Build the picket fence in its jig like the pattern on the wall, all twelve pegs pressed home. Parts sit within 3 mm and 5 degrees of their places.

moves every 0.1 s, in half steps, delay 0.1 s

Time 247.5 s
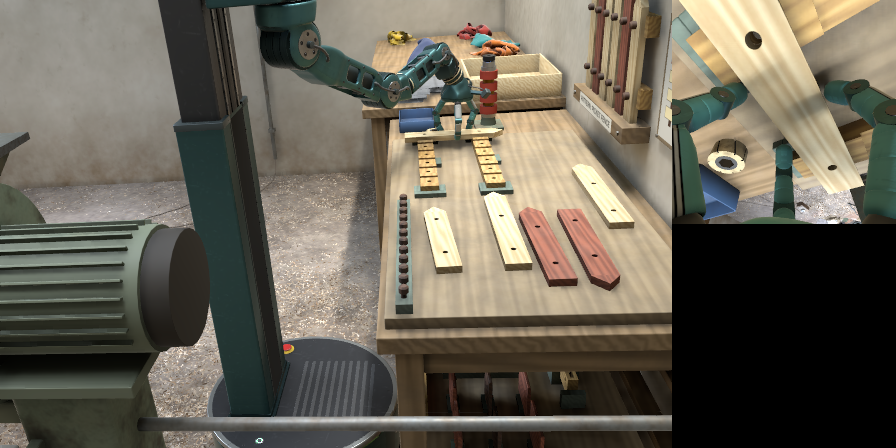C524 R578640720497600501410498456078t500455652i542524653m458524653e521592663

R509496497
R509484497t500484500
R509472497
R502462499t500504500
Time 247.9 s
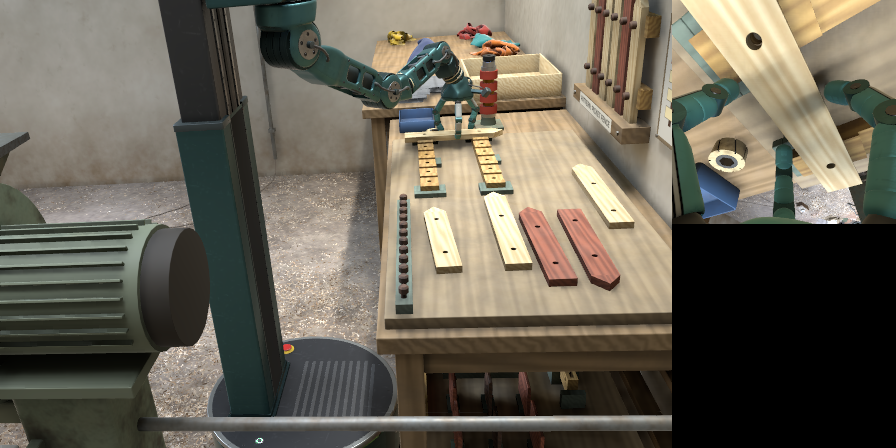C524 R579638720498600501410499456086t500443653i542524653m458524653e521591663

R502456482500506500500t500504500i497498499m503498499
R507456450498514501500i501501500m499500500
R515466415497522499500t500505500
R523480389497528499500
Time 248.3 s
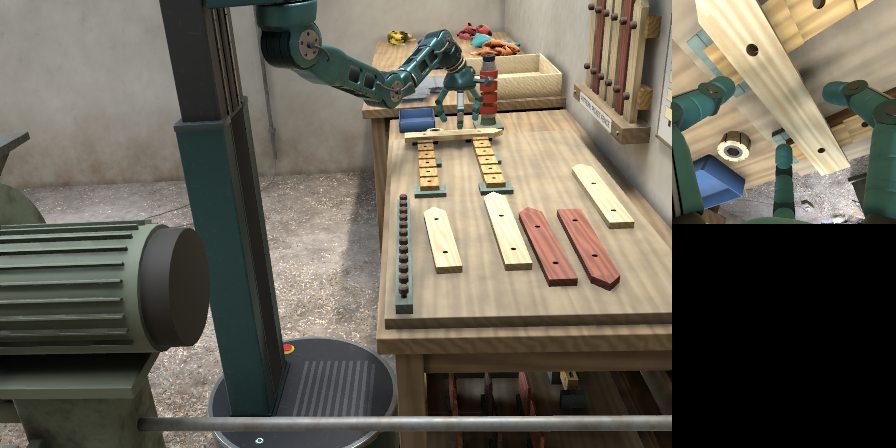C524 R580630715498600501408498461083t500444652i540523652m459523652e523592661

R523492372498530501500t500505500
R523496368498532501500t500502500i497498500m503498500
R524500369497534499500t500505500i492496499m508496499
R525502367497534499500t500502500i501500500m499500500
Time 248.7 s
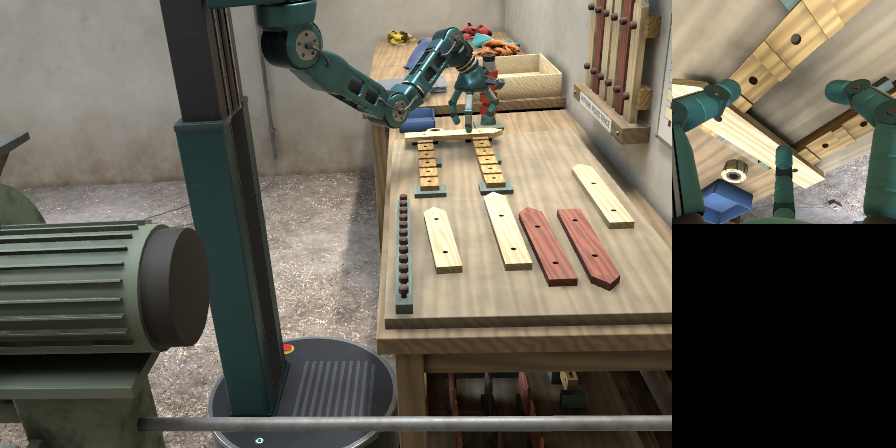C524 R585627690499600501402499482082t500449652i542524653m458524653e524602650

R525502367498532501500
R524500369498532501500t500499500
R524500369498534501500
R524500369498534501500
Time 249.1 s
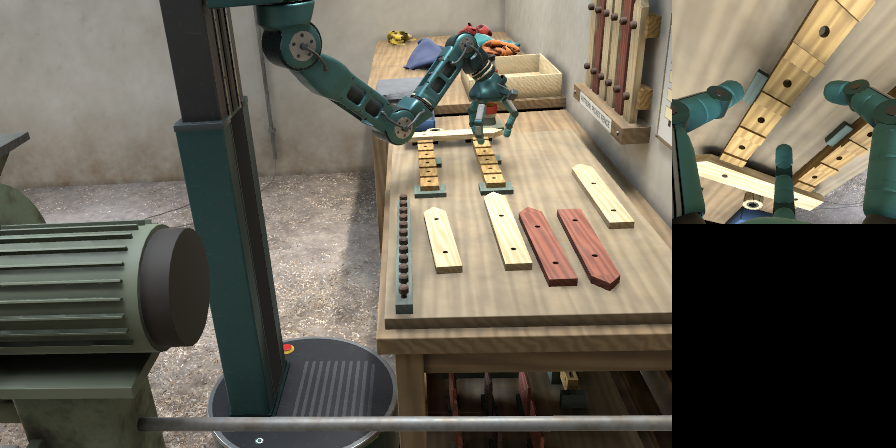C524 R591627661500600501400500507080t500451652i542524653m458524653e527608637

R526500369498532501500
R524500369500532500500
R524500369500532500500
R525500371498532501500
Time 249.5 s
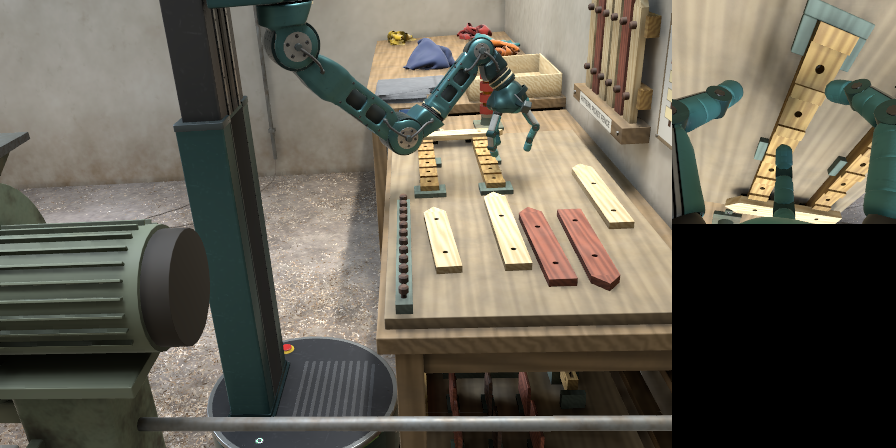C524 R596627633500600501405499531081t500451652i543525653m458524653e530610624

R525500371498534501500
R525500371498534501500
R526500369499532498500
R526500369499532498500
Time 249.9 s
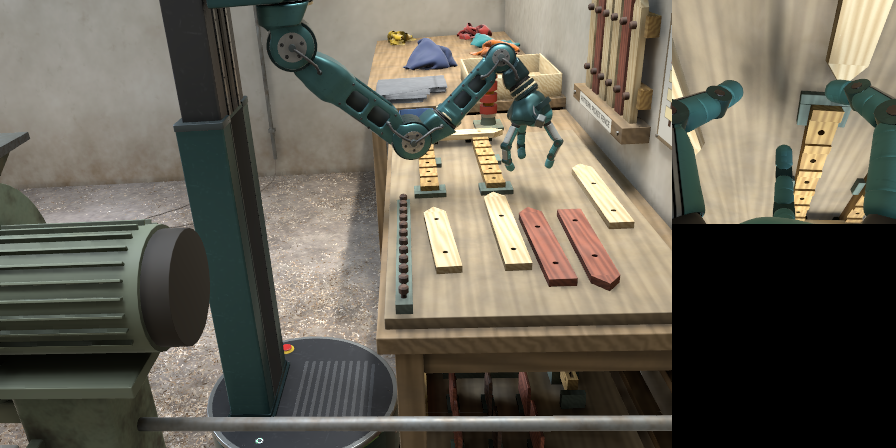C524 R602627605499600501416499554081t500451652i543525653m458524653e534608611

R524500369498534501500
R525498371497532499500
R525498371499532498500
R524500369499534498500
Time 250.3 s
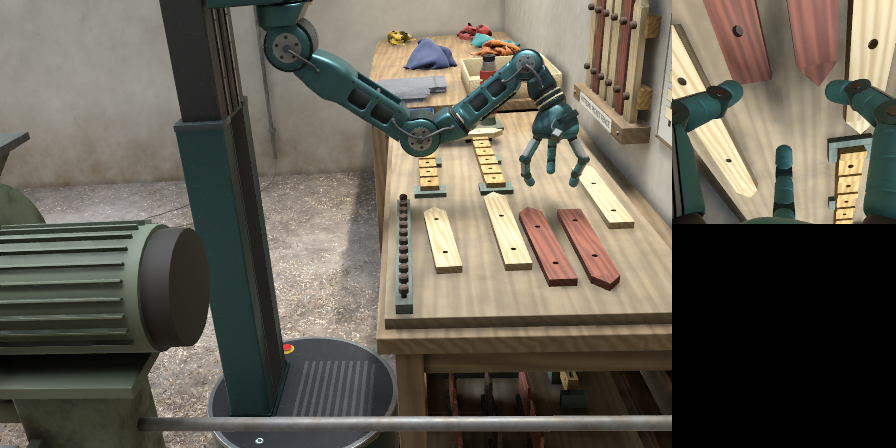C524 R608627577499600501431499573081t500451652i543525653m458524653e539602597

R524500374497532499500
R523502378497530499500
R520504399499526498500
R514508429499518498500
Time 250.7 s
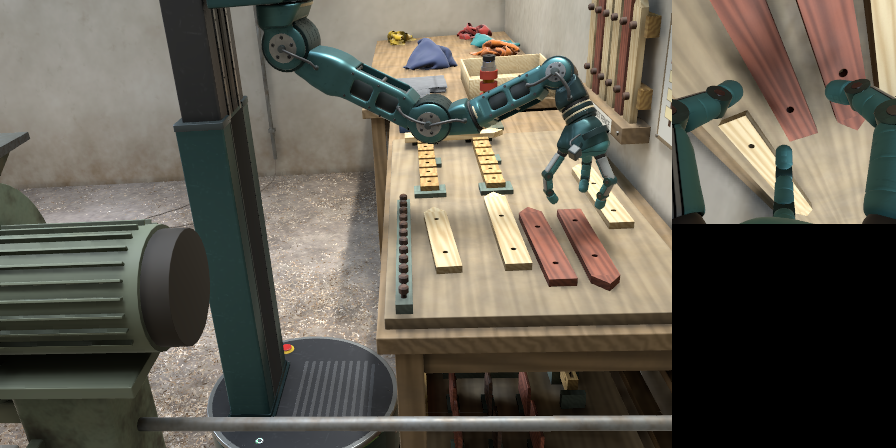C524 R613627549500600501451499587081t500451652i543525653m458524653e544589584

R510508458497510499500
R505506485
R502502499
R501500502500500500500
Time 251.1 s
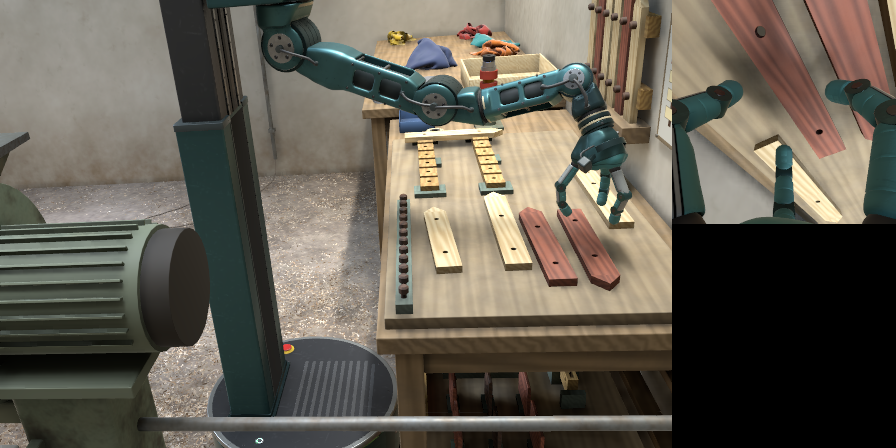C524 R615629538500600501459499591081t500451652i543525653m458524653e547579578

hold
hold
hold
R501504502
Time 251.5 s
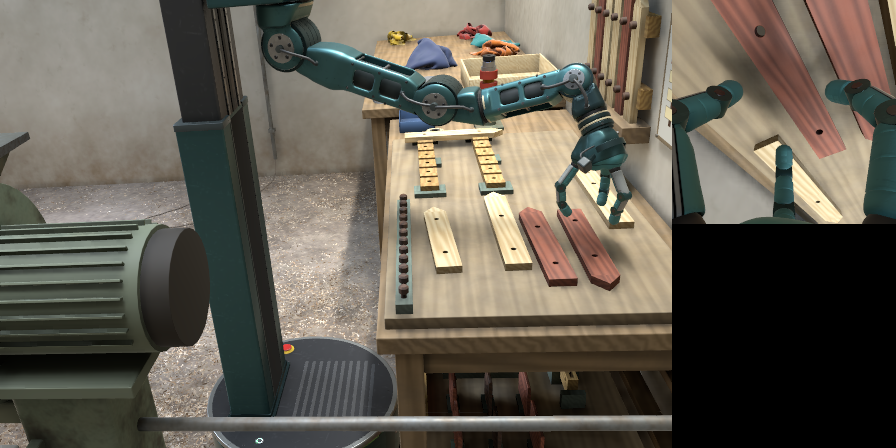C524 R615629539500600501459499591081t500451652i543525653m458524653e547579578

R501516502e500516500
R500526500e500528500
R500526500e500530500
R502512499
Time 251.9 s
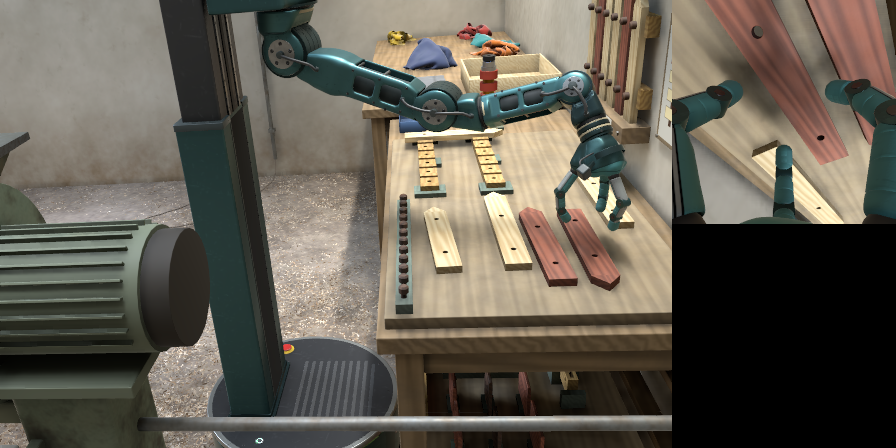C524 R615633539500600501459499591081t500451652i543525653m458524653e547583578

R500502500
hold
hold
hold
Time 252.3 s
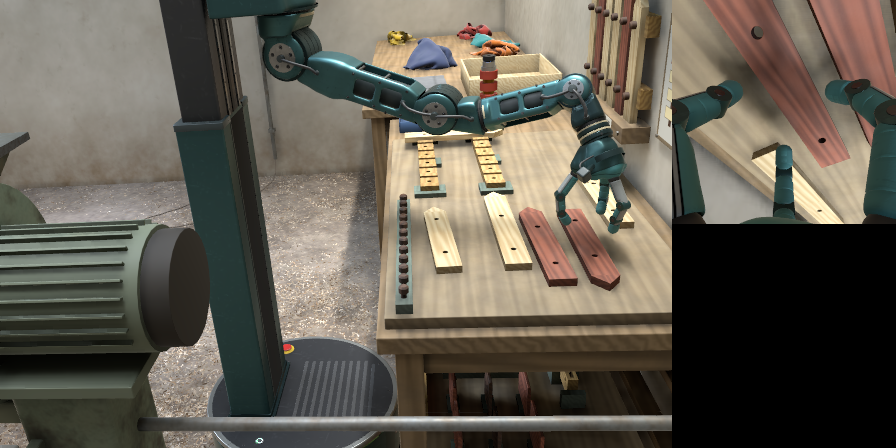C524 R615634539500600501459499591081t500451652i543525653m458524653e547584578

R500522500
R500540500
R500546500
R500538500497500499500
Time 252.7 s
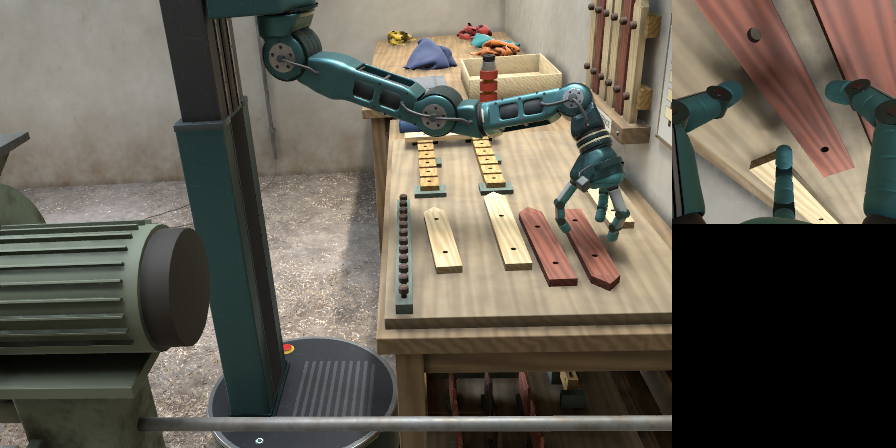C524 R615639539500600501459499591081t500451652i543525653m458524653e546585578

R500530500
R501522502
R501512502
hold
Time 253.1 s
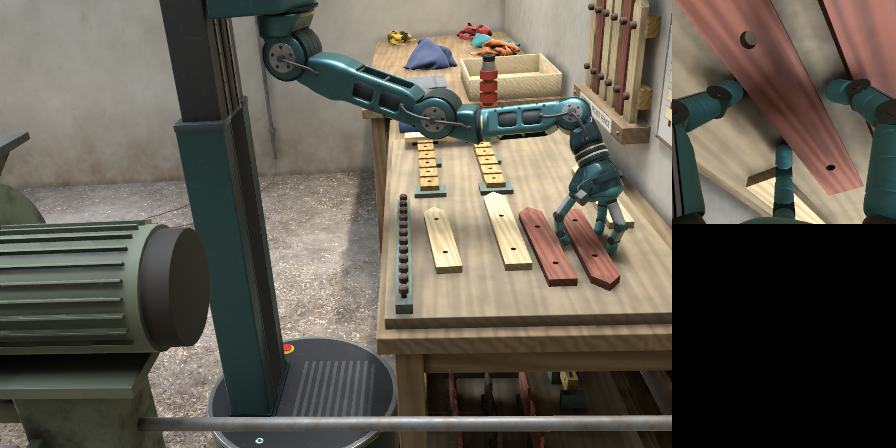C524 R615645539500600500459500591081t500451652i543525653m458524653e546587579

hold
Rt500503500i498499500m502499500
Rt500508500i493496500m507496500
Rt500512500i490494500m510494500
Rt500512500i490494500m511494500
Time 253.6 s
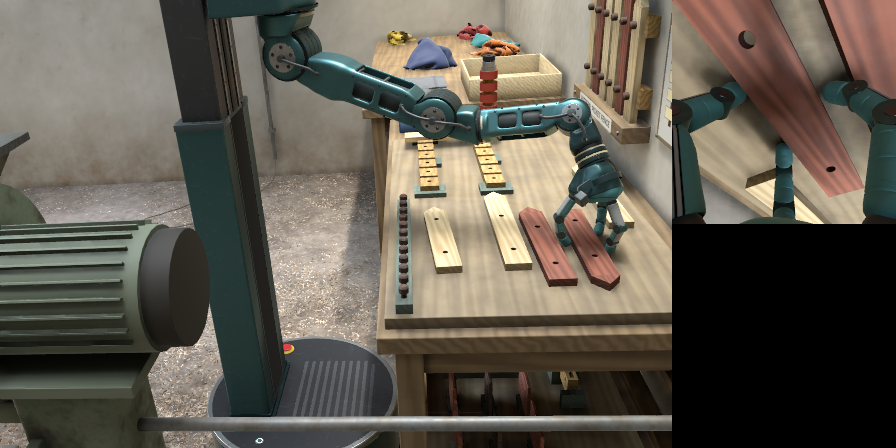C524 R615645539500600500459500591072t500456652i539522653m461522653e546587579

Rt500501500i500500499m511494500
Rt500497500m511493500
Ri499500499m512493499
Rt500504499i496498499m503498498
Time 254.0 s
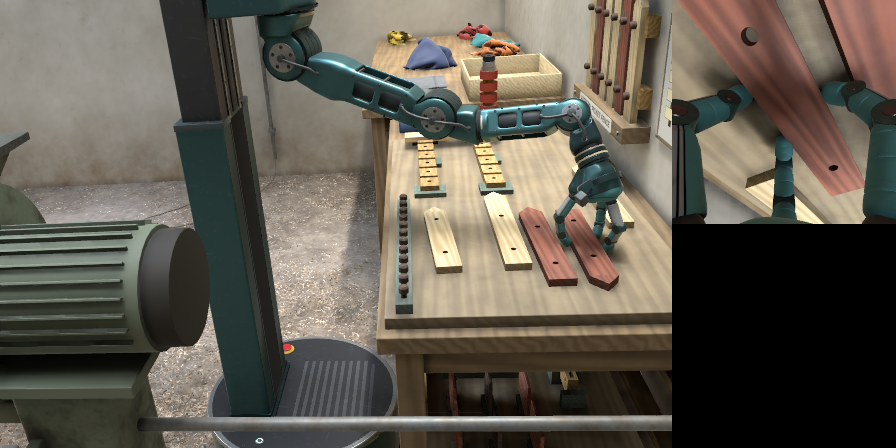C524 R615645539500600500459500591064t500459653i540523652m471517654e546587579

Rt500509499i491495499m505497497
Rt500511498i486492498m509495496
Rt500508498i486492497m510494496
hold
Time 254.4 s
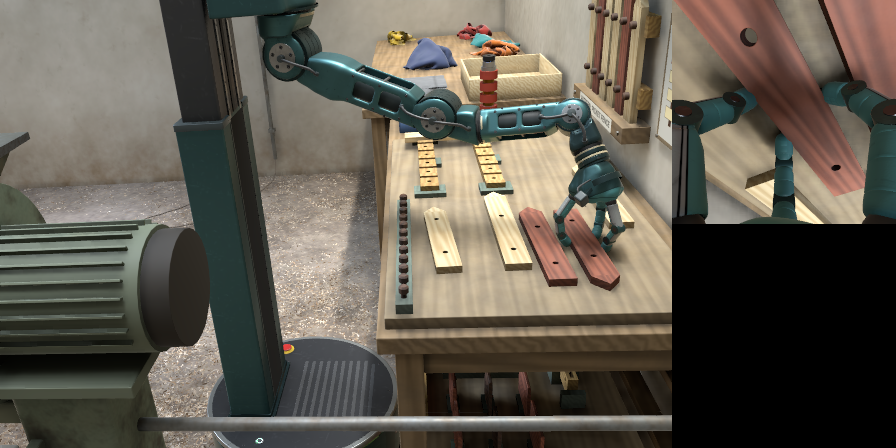C524 R615645539500600500459500591058t500465652i540523652m473516652e546587579

hold
hold
R500466500
R500432504
R495420532500492500500
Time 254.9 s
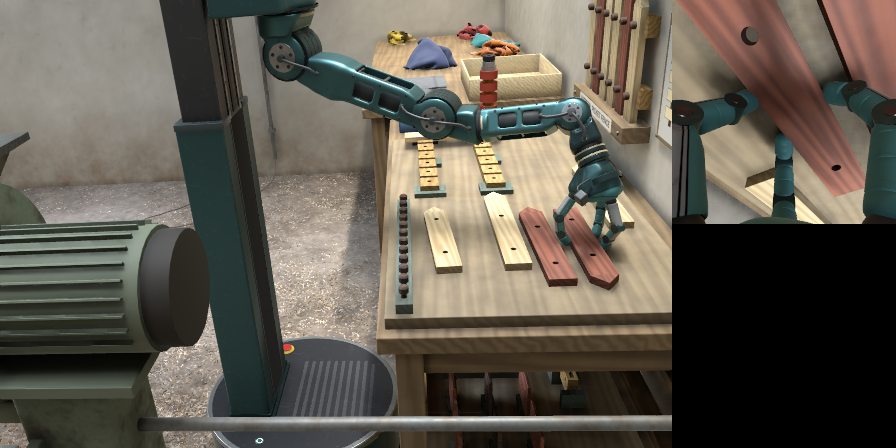C524 R615643539500600500459500591056t500467651i540523652m474515652e546587579

R484430566500482500500
R477452598501474502500
R472474619501468502500
R470490631501464502500
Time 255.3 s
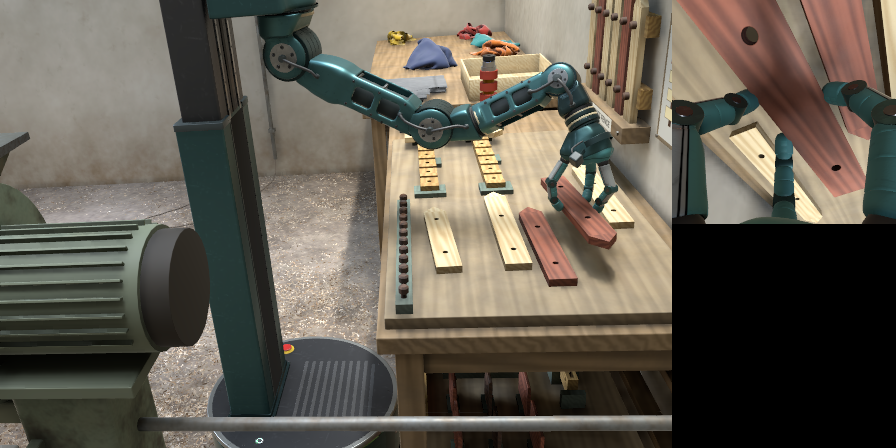C524 R612628551501600500449501586056t500467651i540523652m474515652e544595585

R470496631501464502500
R470498631501464502500
R470500633503464501500
R470502633503464501500
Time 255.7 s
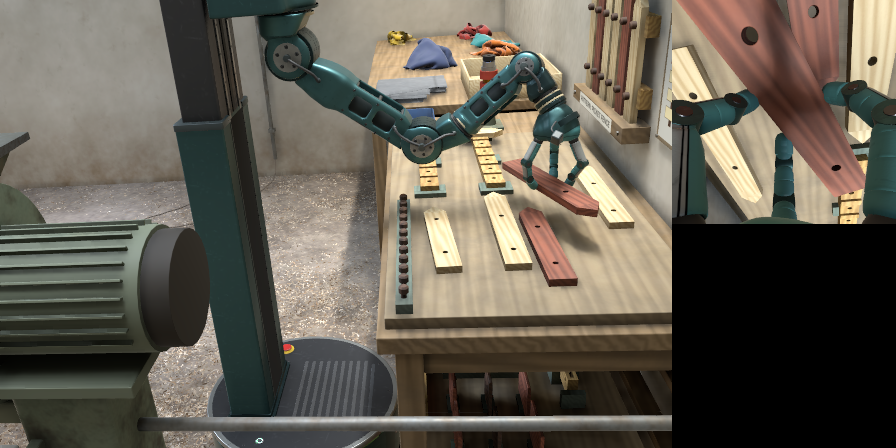C524 R606627579501600499428501569056t500467651i540523652m474515652e539607598

R470502633501464502500
R470500631501466502500
R470500631501466502500
R471500630501464502500
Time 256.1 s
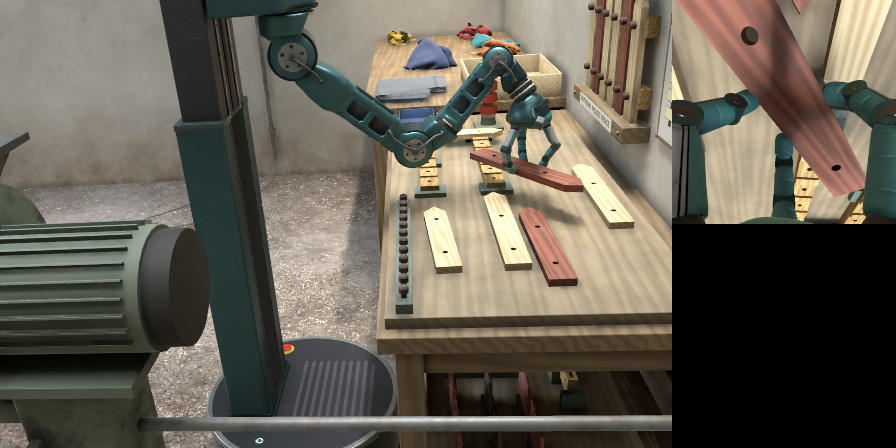C524 R599627607501600500412501548056t500467651i540523652m474515652e534613612

R471500630502464499500
R471498628502464499500
R469498629501466502500
R471498630501466502500
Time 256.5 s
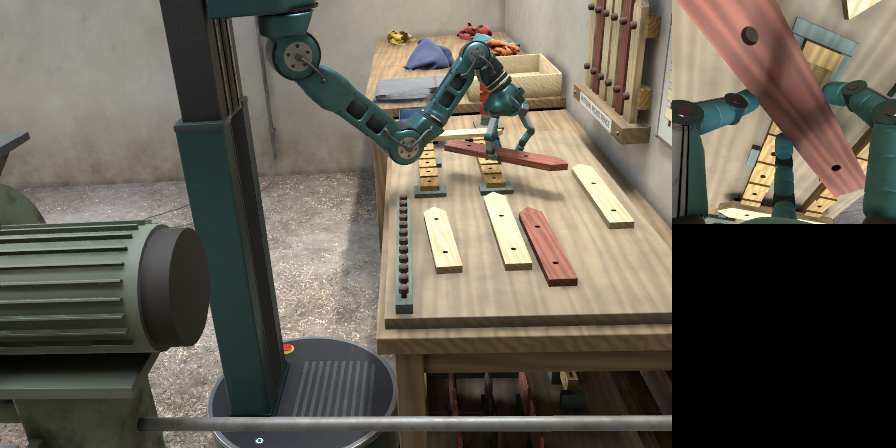C524 R592627635501600500403501523056t500467651i540523652m474515652e529615625

R471500630500466500500
R470500631502464499500
R469498629502464499500
R471500628500464500500
